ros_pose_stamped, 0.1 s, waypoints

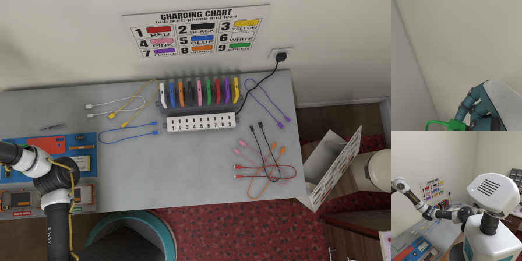R 582 -348 1374, 34 65 -68, 91 -41 7, 4, tips 17 33 106, 18 60 108, 7 45 63, -10 43 56, -22 42 51. Base. Camera -92 -608 2091, 10 -13 -99, -82 -57 -1
pose: {position: {x: 0.5819, y: -0.3479, z: 1.3739}, orientation: {x: -0.764, y: -0.508, z: -0.350, w: 0.190}}
gripper: {position: 0.0041}
thumb: {thumb_x: 0.0171, thumb_y: 0.0333, thumb_z: 0.1060}
index: {index_x: 0.0185, index_y: 0.0601, index_z: 0.1083}
middle: {middle_x: 0.0065, middle_y: 0.0447, middle_z: 0.0630}
ring: {ring_x: -0.0100, ring_y: 0.0429, ring_z: 0.0559}
little: {little_x: -0.0218, little_y: 0.0415, little_z: 0.0506}
base: {forward: 0.0000, left: 0.0000, turn_left: 0.000}

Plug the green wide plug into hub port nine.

pose: {position: {x: 0.5826, y: -0.3469, z: 1.3738}, orientation: {x: -0.764, y: -0.508, z: -0.350, w: 0.190}}
gripper: {position: 0.0000}
thumb: {thumb_x: 0.0174, thumb_y: 0.0373, thumb_z: 0.1039}
index: {index_x: 0.0192, index_y: 0.0551, index_z: 0.1059}
middle: {middle_x: 0.0065, middle_y: 0.0447, middle_z: 0.0629}
ring: {ring_x: -0.0101, ring_y: 0.0431, ring_z: 0.0558}
little: {little_x: -0.0214, little_y: 0.0415, little_z: 0.0506}
base: {forward: 0.0005, left: 0.0004, turn_left: 0.001}
